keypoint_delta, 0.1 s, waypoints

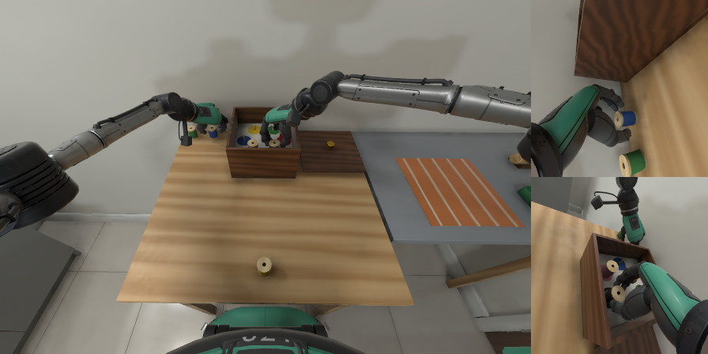R 29 397 441, -3 100 -1, -81 -2 58, 24, tips 16 28 124, 24 68 125, 6 67 125, -10 43 56, -22 42 51. L -194 467 593, -19 87 46, -93 -1 -37, 45, tips 15 -17 124, 24 -77 126, 6 -78 126, -10 -40 66, -22 -39 60. Base. Head 0 45. Camera 501, 0 78 62, 100 0 0

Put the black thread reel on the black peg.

R500500500488499508512499491t501507498i499496499m500497499r500500500l501499501 L499499501510501501493501494t500493500i500506500m500506500r500500500l500500500 B500500500 E498495
